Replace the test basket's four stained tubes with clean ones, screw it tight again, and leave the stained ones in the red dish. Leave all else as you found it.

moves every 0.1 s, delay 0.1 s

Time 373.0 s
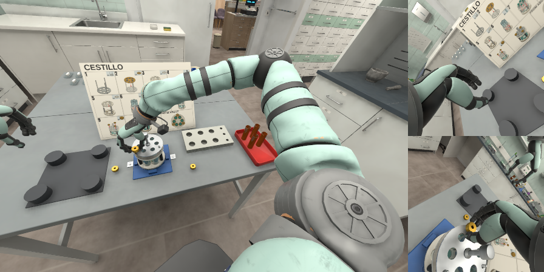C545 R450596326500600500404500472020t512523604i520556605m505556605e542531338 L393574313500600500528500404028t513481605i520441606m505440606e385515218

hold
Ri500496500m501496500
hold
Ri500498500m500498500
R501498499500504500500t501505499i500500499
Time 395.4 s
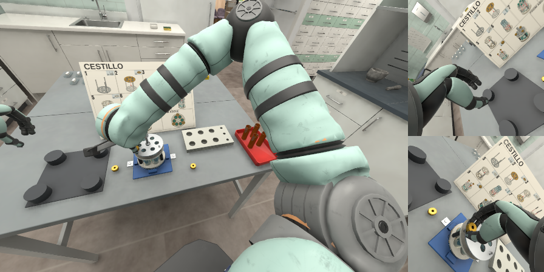C545 R451596325500600500462500593018t511524604i520555605m505556606e520512327 L393574313500600500528500404028t513481605i520441606m505440606e385515218

Rt500498500i500503500m500502500
Rt500496500i500504500m500504500
Rt501496500i500502500
Ri500501500m500502499
Rt502498500
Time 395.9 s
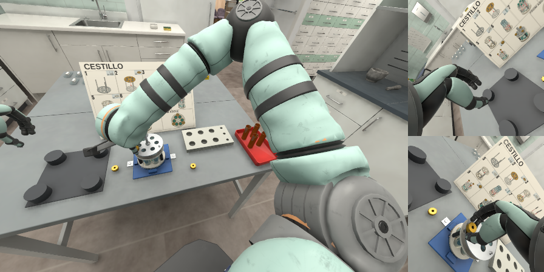C545 R451596325500600500462500593025t511521604i520559605m505559606e520512327 L393574313500600500528500404028t513481605i520441606m505440606e385515218

R501498499i500501500
R500490499
R499480497
R497471494
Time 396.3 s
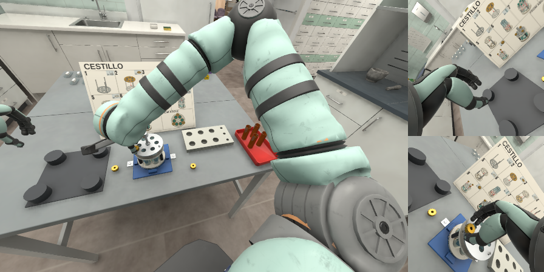C545 R451593325500600500462500593028t513519604i520560605m505560605e520512326 L393574313500600500528500404028t513481605i520441606m505440606e385515218

R497466491500498500500
R508473493500490500500
R523484497500482500500
R536495502500475500500
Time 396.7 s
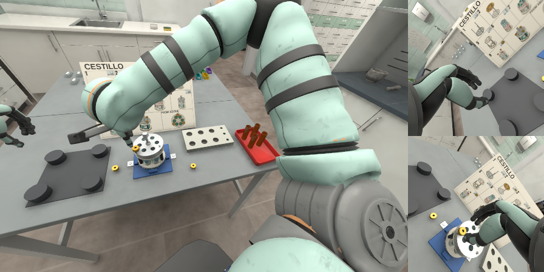C545 R452581322500600500453500588028t513519604i520560605m505560605e526506325 L393574313501600500528500404028t513481605i520441606m505440606e385515219

R544502505500471500500
R548505506500469500500
R548506505500468499500
R548506504499469499500
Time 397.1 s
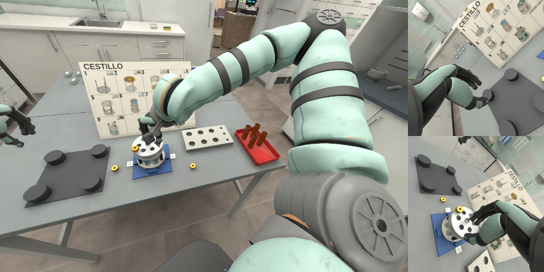C545 R471583324500600500419499559028t513519604i520560605m505560605e554513330 L393574313500600500528500404028t513481605i520441606m505440606e385515218

R546507504499469499500
R541511503500468499500
R535515503500470500500
R529523504499478500500
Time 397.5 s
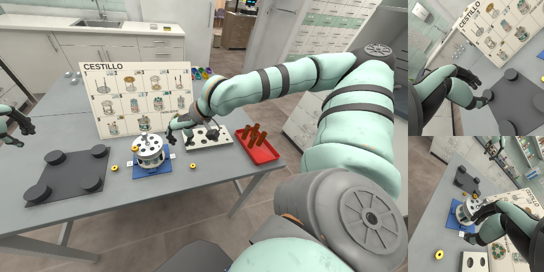C545 R489587325500600501401500515028t513519604i520560605m505560605e581522324 L393574313500600500528500404028t513481605i520441606m505440606e384515218

R523531503499487500500
R516537501500494500500
R509540500500498499500e492507509
R503533499e489504511
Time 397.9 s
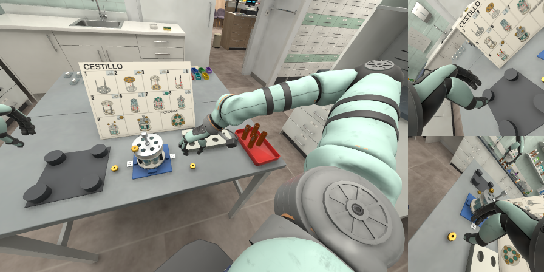C545 R498602327499600500400499498028t513519604i520560605m505560605e588528321 L393574313500600500528500404028t513481605i520441606m505440606e384515218

R501521498
R500510498
hold
hold
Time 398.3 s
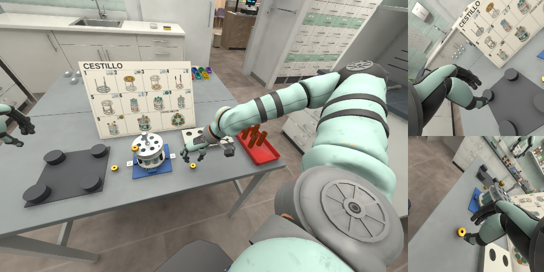C545 R499610326500600500400500497028t513519604i520560605m505560605e585529324 L393574313500600500528500404028t513481605i520441606m505440606e385515218

hold
hold
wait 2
R499498500
hold
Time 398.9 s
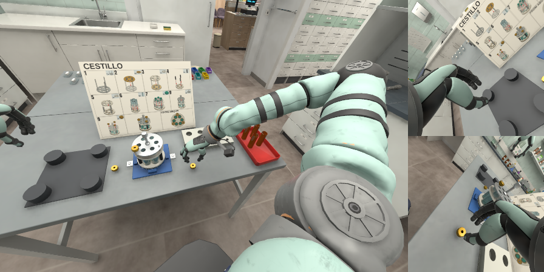C545 R499610326500600500400500497028t513519604i520560605m505560605e585529324 L393574313500600500528500404028t513481605i520441606m505440606e385515218

hold
hold
R500507498
R500516498
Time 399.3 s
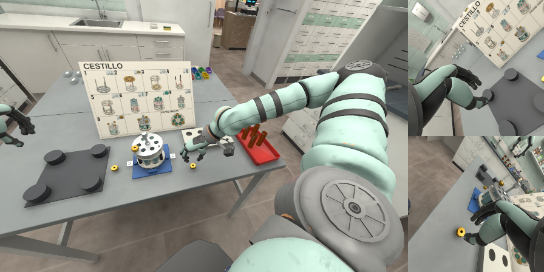C545 R498611327500600500400500497028t513519604i520560605m505560605e585529324 L393574313500600500528500404028t513481605i520441606m505440606e385515218

R501517499
R501515499
R500512498
R500510498
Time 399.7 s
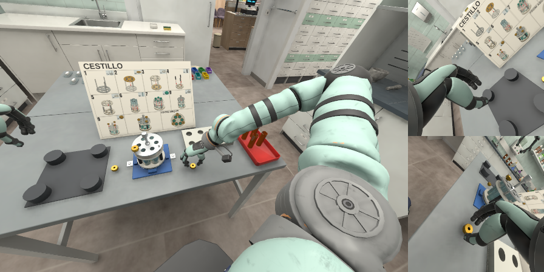C545 R499618326500600500400500497028t513519604i520560605m505560605e582532327 L393574313500600500528500404028t513481605i520441606m505440606e385515218

hold
hold
R500499498
hold
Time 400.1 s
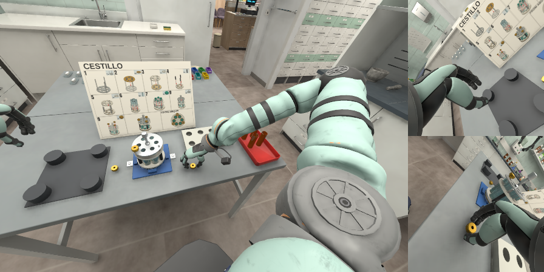C545 R499620326500600500400500497028t513519604i520560605m505560605e581534328 L393574313500600500528500404028t513481605i520441606m505440606e385515218

hold
Rt500503500i500498500m500498500
Rt500508500i500492500m500492500
R501498499t500511500i500489500m500489500
Rt500503500i500499500m500499500
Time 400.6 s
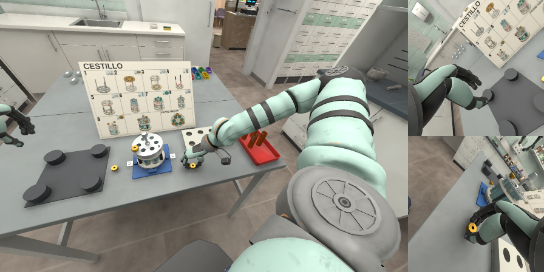C545 R499621326500600500400500497019t513524604i520555605m505555605e581534328 L393574313500600500528500404028t513481605i520441606m505440606e385515218

R500499499t501506498i499499499m500499499
Rt501511496i499498498m500497497
Rt501509497i499496499
Rt500509498i499494499m500495499
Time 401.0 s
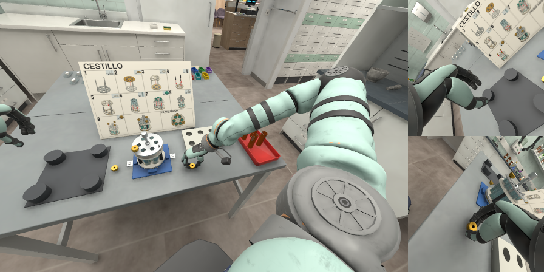C545 R499621326500600500400500497015t513527604i520555605m506555605e581534328 L393574313500600500528500404028t513481605i520441606m505440606e385515218

Rm499495499
hold
Rt501509497
hold
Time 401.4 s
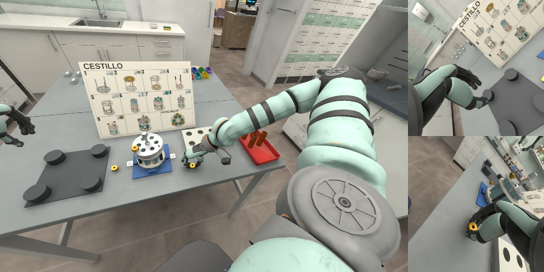C545 R499621326500600500400500497015t513526604i520554605m505554605e581534328 L393574313500600500528500404028t513481605i520441606m505440606e385515218

hold
hold
R500489498
R500478498
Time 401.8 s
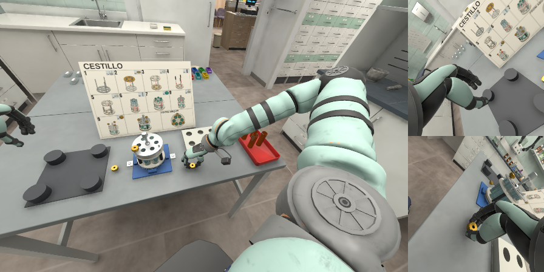C545 R499620326500600500400500497015t513526604i520554605m505554605e581534328 L393574313500600500528500404028t513481605i520441606m505440606e385515218

R500466499
R500457499
R497452500
R494451502500499500500
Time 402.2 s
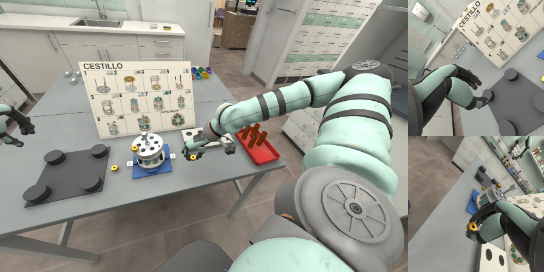C545 R499605327500600500400500498015t513526604i520554605m505554605e586529323 L393574313500600500528500404028t513481605i520441606m505440606e385515218

R487457505500495500500
R479465509500488500500
R471473513500480500500e467490518
R465480515500474500500
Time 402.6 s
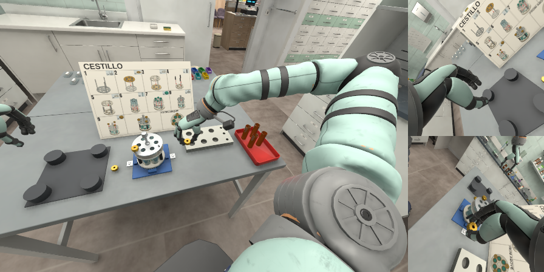C545 R492588330500600500401500484015t513526604i520554605m505554605e585525322 L393574313500600500528500404028t513481605i520441606m505440606e384515219

R460486517500471500500t500509497
R456490519500471500500
R455491519500471500500e437518523
R456492519500471501500e434526518 Le500501502
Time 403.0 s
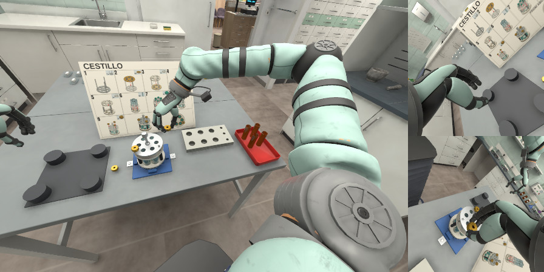C545 R474582339501600500418501443015t512526604i520554605m505554605e563524333 L393574313500600500528500404028t513481605i520441606m505440606e385515218

R458493517500472501500e432533512
R463497514501475500500e435540505
R477508505501483500500e455538501
R490518495501491500500e478529500
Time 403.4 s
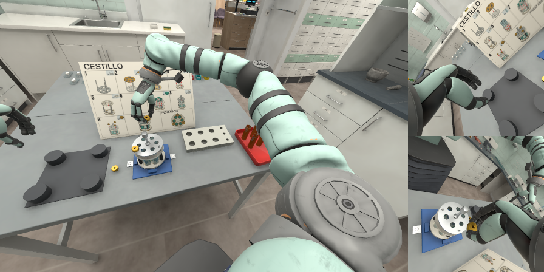C545 R457581346500600499447499415015t512526604i520554605m505554605e535538338 L393574312500600500528500404028t513481605i520441606m505440606e385515218

R498519492e494522500
R502518493e501520500
R503516495
R501513498t500508498
